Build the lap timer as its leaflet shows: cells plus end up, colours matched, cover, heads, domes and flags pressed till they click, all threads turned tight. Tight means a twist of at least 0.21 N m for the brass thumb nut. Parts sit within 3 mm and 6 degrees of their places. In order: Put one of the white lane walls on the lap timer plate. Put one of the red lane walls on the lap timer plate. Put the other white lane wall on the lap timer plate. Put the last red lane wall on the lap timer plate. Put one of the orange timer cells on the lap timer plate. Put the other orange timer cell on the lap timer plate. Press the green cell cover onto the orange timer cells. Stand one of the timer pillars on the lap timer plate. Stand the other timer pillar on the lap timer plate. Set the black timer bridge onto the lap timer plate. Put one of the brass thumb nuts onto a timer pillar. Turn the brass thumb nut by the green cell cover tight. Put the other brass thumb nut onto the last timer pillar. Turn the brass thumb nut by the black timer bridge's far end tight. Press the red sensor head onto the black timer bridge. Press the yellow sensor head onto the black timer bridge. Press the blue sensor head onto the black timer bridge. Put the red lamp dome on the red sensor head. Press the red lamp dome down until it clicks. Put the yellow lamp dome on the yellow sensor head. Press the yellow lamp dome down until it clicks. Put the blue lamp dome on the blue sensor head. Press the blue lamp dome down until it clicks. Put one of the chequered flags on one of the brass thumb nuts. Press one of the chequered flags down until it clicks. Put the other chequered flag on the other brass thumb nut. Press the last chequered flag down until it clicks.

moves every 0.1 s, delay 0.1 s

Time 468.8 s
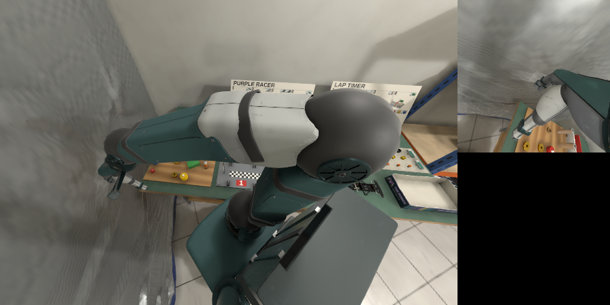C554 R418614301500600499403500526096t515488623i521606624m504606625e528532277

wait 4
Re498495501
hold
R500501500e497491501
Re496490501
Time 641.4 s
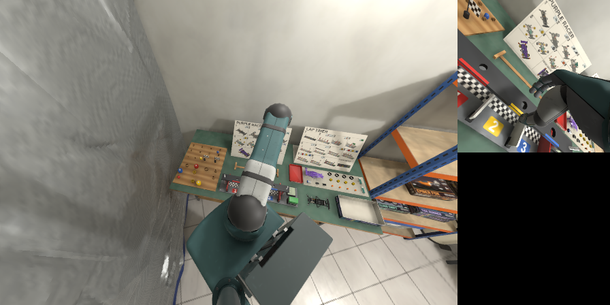C554 R542731359513599498522499598050t515514625i524580625m507579625e543594357

Rt500485501i495517501m498472479
Rt500478499i494521499m499467460
Rt501481497i494516497m501480462
Rm501493476
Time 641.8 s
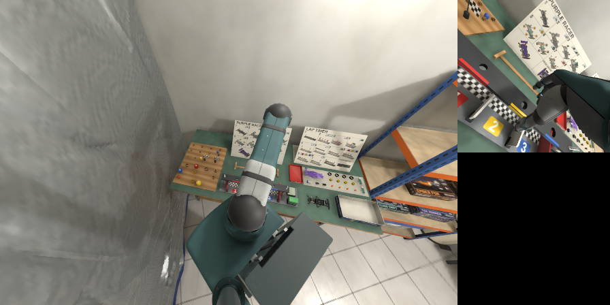C554 R542731359513599498522499598066t515493624i517603625m505545587e543594357

Rm501499489
Rt500498500i499503499m500499494
Rm500500496
hold
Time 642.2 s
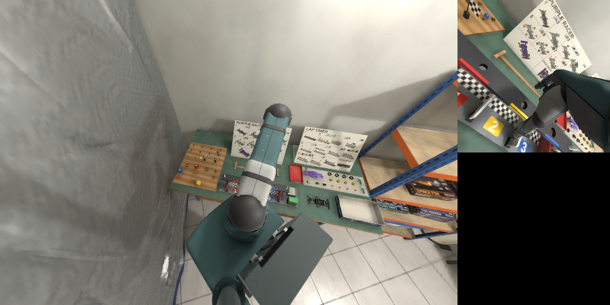C554 R542731359513599498522499598071t515488623i515604624m506544576e543594357

hold
hold
R499493500t500516502i500489502
R496485501500499501500
R482481502498496502500t500513500i500487500
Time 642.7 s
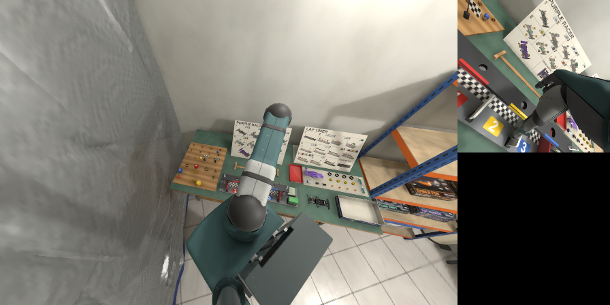C554 R542730359513599498522499598066t515492624i515602625m506544574e543593357

R466481504497492504500t500509500i500489500
R451487507497489505500t500511500i500489500
R442493508498487505500t500513500i500488500
R439495508500486505500i500489500
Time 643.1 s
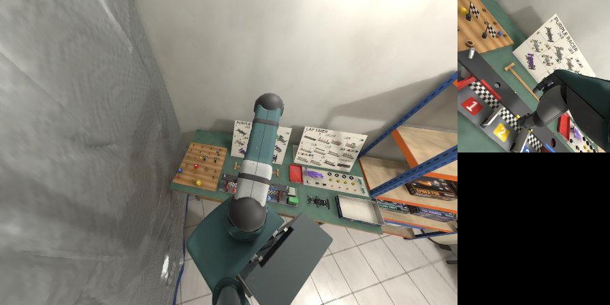C554 R529722361508600496511503599041t515509625i515586626m506544574e530583357

R438495507501486505500t500501500i500498500
R437496507503486505500t500507499i500492499m500500498
R436496507504487506500t500502500i500497500m500499500
R436496507503488506500t500501500m500500501
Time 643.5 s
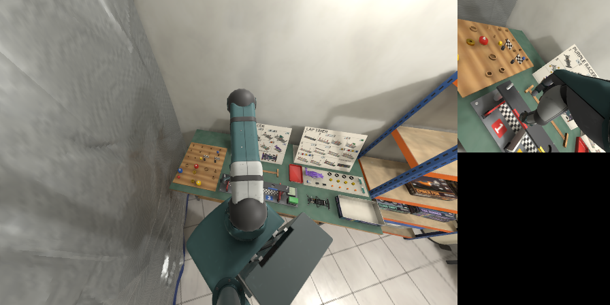C554 R503720364502600498490502599027t515517625i515576625m506544574e506581358

R436495508501489506500t500508499i501491499m500500499
R437495507500490506500t500501500i499500500m500501500
R437496507499490505500t500499500i500502500
R436498508498491505500m500500501
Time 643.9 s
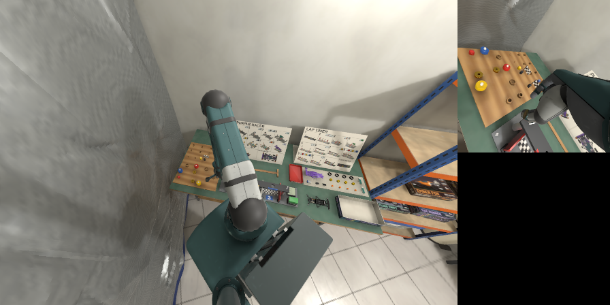C554 R476718368494600500473499596018t515523624i516569625m506544573e486579353

R436501508498493505500
R439511507498494505500
R444522506498495505500
R454536504498496504500
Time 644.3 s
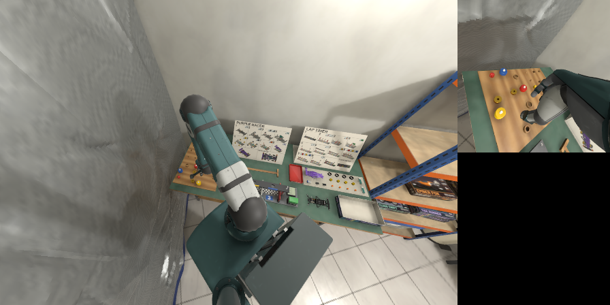C554 R449720371488599496462499592023t515520624i516574625m506544574e471580346

R465548503
R479552502499499502500
R490550501
R497537500
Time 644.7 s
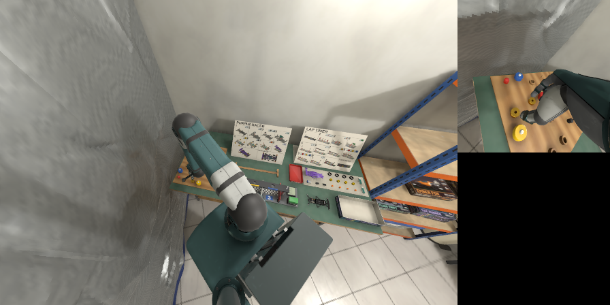C554 R434739373485599492458501591023t515520624i516574625m506544574e461599347

R500523500
R501511500
hold
hold
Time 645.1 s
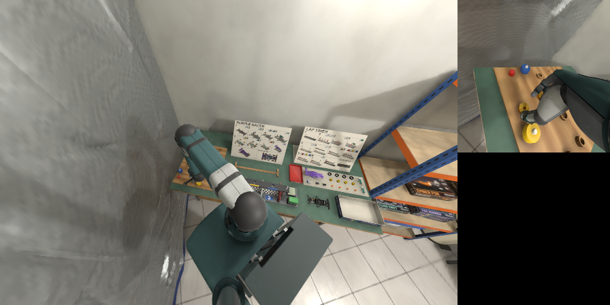C554 R433750373484598492458500591024t515520624i516574625m506544574e460611348

hold
hold
R500504501
R500509501
R500515500
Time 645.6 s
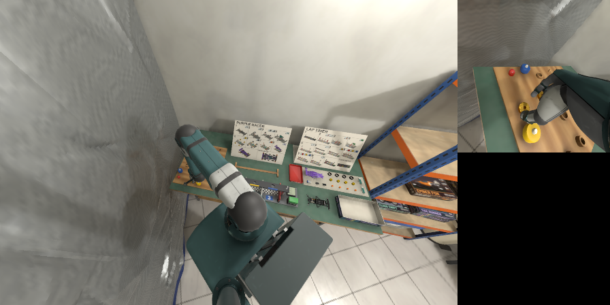C554 R433751373484598493458500591024t515520624i516574625m506544574e460612348

R500518500
R500515500
R501509500
R501504500
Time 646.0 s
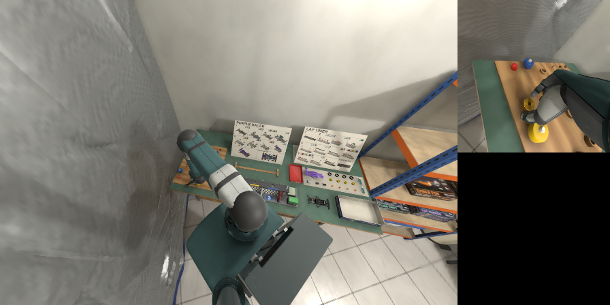C554 R433758373484598492458500591024t515520624i516574625m506544574e460618348

hold
hold
Rt500506500i500496500
hold
Ri500496500
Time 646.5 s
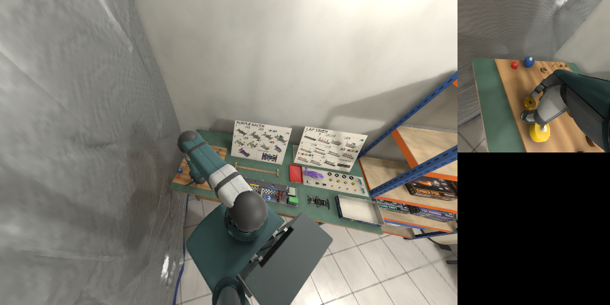C554 R433758373484598492458500591023t515520624i516573625m506544574e460619348

Rt499505500i499496500
Rt499505500i499496500
Rt500505500i500495500
Rt500505500i500495500
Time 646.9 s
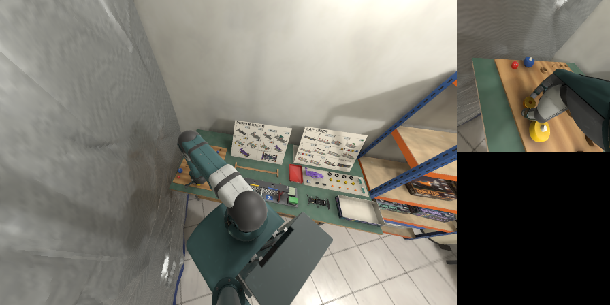C554 R433758373484598492458500591013t515527625i515567625m506544574e460619348

Rt500501500i500499500
Rt500506498i501495498m500500499
Rt501511497i502490497m500500497
Rt501514496i502487496
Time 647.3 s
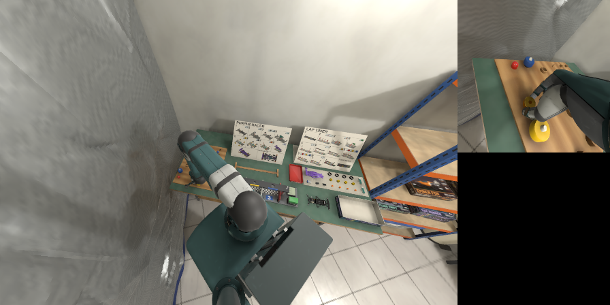C554 R433758373484598492458500591011t515528625i516565625m506544574e460619348

Rm500500497
R500497501m500500497
R500490501m500500497
R500476500t501511497i501490497m500500497
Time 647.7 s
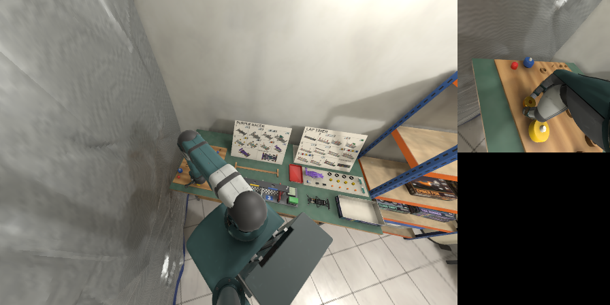C554 R433757373484598493458500591010t515529624i516565625m506544569e460619348

R500460499t501507499i500494499m500500497
R501448500t501506499m500500497
R504442500500501500500t501508498i501493498m500500497
R517445500500503500500t501509498i501491498
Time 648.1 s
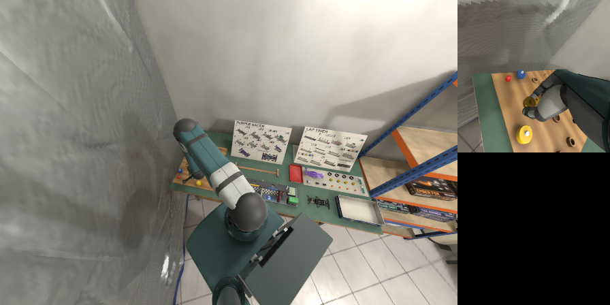C554 R433739373484598493458500591011t515529625i515566625m506544566e461603347

R534455501500507500500t501510497i502490497m500501498
R548470501499510500500t501512497i502489497
R558486502499513500500t501513496i502487496
R562496502500514500500
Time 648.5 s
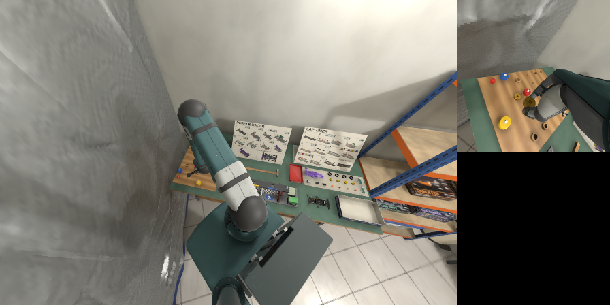C554 R449722374483598495470500595010t515529624i516565625m506545563e470583347

R564499502500515499500
R566500502499516499500
R566500501500517500500
R566500499500518500500
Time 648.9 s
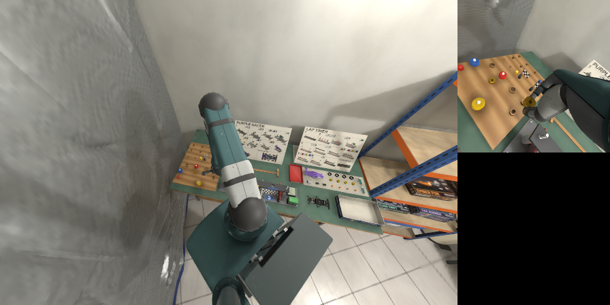C554 R476721374482598499493500600010t515529624i516565625m506545563e486582354

R566500498500519499500
R566500496500519499500
R566500494500519499500
R566500491500520499500
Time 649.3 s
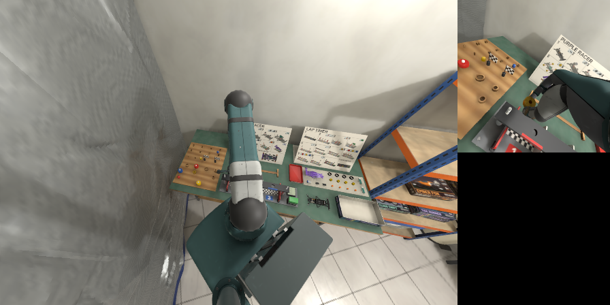C554 R503721373482598504520500598010t515529624i516565625m506545563e507583359

R565499490500520500500
R564499488499520500500
R564500486500520499500
R564500483500520499500
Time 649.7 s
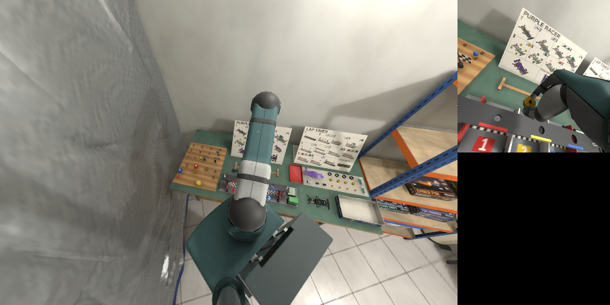C554 R530720369484598508549500587010t515529624i516565625m506545563e530583357

R563500481500520499500
R563499480500520499500
R562499478500519499500
R562500477499519500500
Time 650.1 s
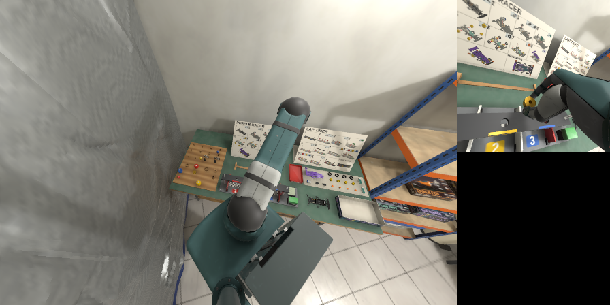C554 R556720361487598513572500570010t515529624i516565625m506545563e552582348

R563500477499518500500
R561499478500517499500
R556499479500515499500
R545500482500512499500
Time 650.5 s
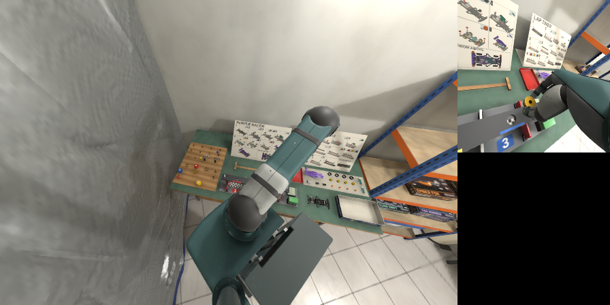C554 R581720353491598516587500549010t515529624i516565625m506545563e568581335

R531500487500508499500
R518500492
R508500496499501500500t502511497i501490497m500500499
Rt502506499i501494499
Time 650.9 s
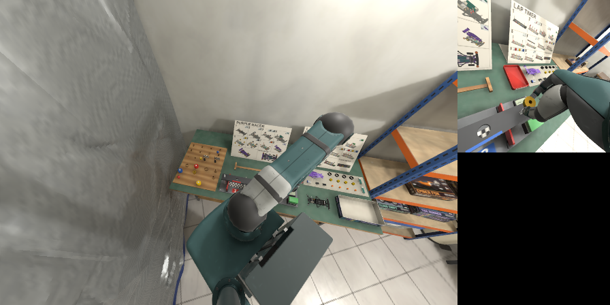C554 R593720348493598516592500540010t515529624i515565625m506545563e574580327

Rt501505499i500495499m500500501
hold
Rm500500502
hold
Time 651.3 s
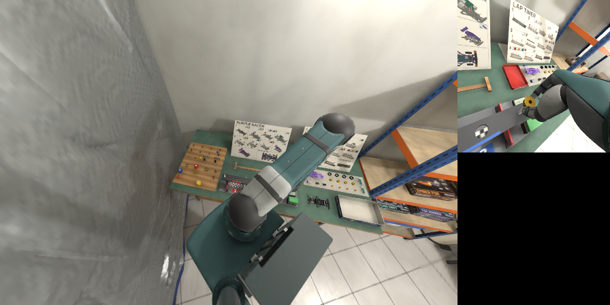C554 R593720348493598516592500540011t516529624i515566625m506545564e574580327

hold
R500505499501501500500
R500511498502502499500
R500514498502502499500
R499514498501502500500
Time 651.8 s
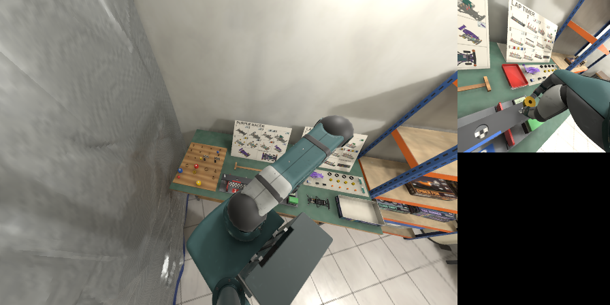C554 R593723348494598518592499538011t516529624i515566625m506545564e576583327

R500511499501501500500
R500508499
R500505499
hold
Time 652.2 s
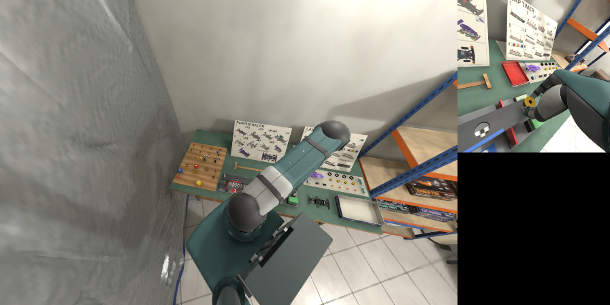C554 R593727347494598519593498537011t516529624i515566625m506545564e578589328

hold
hold
R500504500
R500509500
R500511500
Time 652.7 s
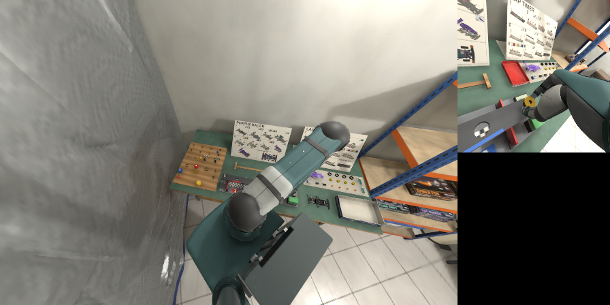C554 R593728347494598519593498537011t516529624i515566625m506545564e578590328

R500510500
Rt499505499m500500501
R500501500
hold
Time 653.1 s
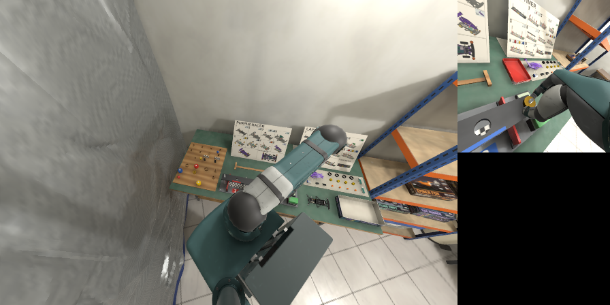C554 R593732347494598519593499537011t516529624i515566625m506545565e579594329

hold
Rt499504499i501495499
Rt500501500i500498500
Rt500499500i500501500
Rt500497500i500503500
Rt500497500i500503500
hold
Rt500498500m500500502
hold
R500500498m500498505
R501500485497500499500i500499500
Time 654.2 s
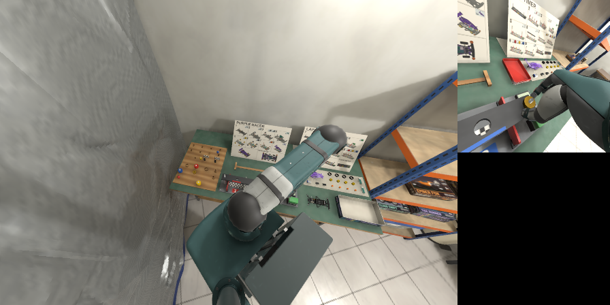C554 R593732347494598519593498537017t516524625i515570626m506544567e579594329

R505500476495499498500m500500502
R516499493494496497500m500500502
R523499516494491497500m500500502
R508499525494487498500m500500502
